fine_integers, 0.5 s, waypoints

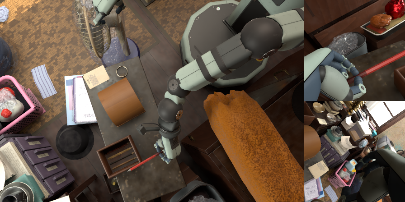R 567 -179 269, 12 2 -99, 99 6 12, 25, tips 13 13 91, 13 65 92, 5 37 63, -8 34 56. L 693 217 103, 47 -3 -88, -8 -100 -1, 0, tips 14 -29 91, 16 -45 92, 6 -37 56, -8 -35 50. Camera 667 141 917, -7 -10 -99, -79 61 0
56739,-17938,26949,21003,22323,1466,2499,1329,1314,9082,1335,6480,9162,501,3666,6251,-831,3377,5565,69340,21710,10255,30374,-1291,7581,0,1417,-2924,9089,1570,-4475,9183,565,-3657,5555,-827,-3503,4955

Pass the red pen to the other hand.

58606,-16176,25787,19741,22278,2990,1581,1352,1881,9085,1386,5634,9169,502,3675,6251,-856,3377,5505,66934,15435,13579,28240,-5571,6114,0,1439,-3327,8885,1614,-4175,8987,563,-3762,5393,-828,-3604,4789
